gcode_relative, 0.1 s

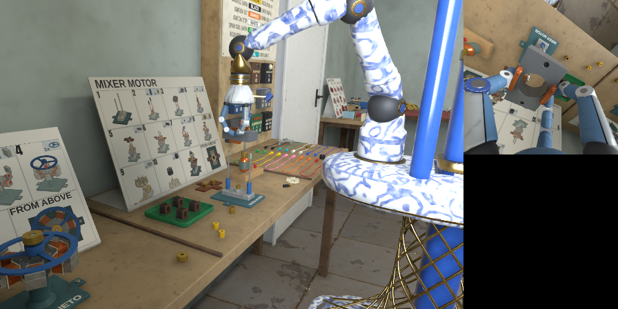R 448 269 223, 1 0 -100, 2 100 0, 45, tips 0 -49 146, 8 20 139, -7 20 139. Base. Camera -37 1170 412, 47 -85 -25, -87 -49 3

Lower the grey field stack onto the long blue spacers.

G91 G1 X0.0 Y-0.1 Z-6.7 A0.1 B0.2 C0.0 S30.2
